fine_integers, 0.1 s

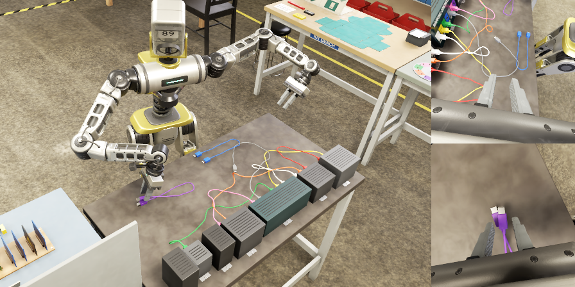R 393 -239 39, 0 -31 -95, -100 1 0, 33. L 278 459 228, 13 -69 -71, -98 -17 -1, 26. Base. Camera 1480 -573 1289, -66 38 -65, 45 89 8
39335,-23908,3935,20444,-20587,3286,3279,27787,45884,22795,19312,-16295,8089,2577,0,0,0

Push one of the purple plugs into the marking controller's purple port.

39409,-24261,3035,20444,-20587,3286,3279,27782,45876,22803,19313,-16296,8090,2577,-1,2,-1
